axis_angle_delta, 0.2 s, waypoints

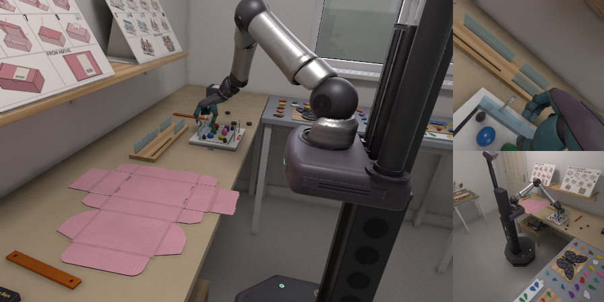R 495 -403 837, 4 0 -100, 100 3 4, 30, tips 15 24 124, 24 69 125, 7 70 126, -10 41 62, -22 39 56. Base. Camera 174 812 1294, 16 -89 -42, -97 -21 7

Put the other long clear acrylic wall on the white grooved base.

position: 1.0 0.2 3.0; rotation: 0.99 0.04 -0.15 0.4; gripper: 3.0; thumb: 0.0 0.0 0.0; index: 0.0 0.0 0.0; middle: 0.0 0.0 0.0; ring: 0.0 0.0 0.3; little: 0.0 0.0 0.3
base: 0.0 0.0 0.0
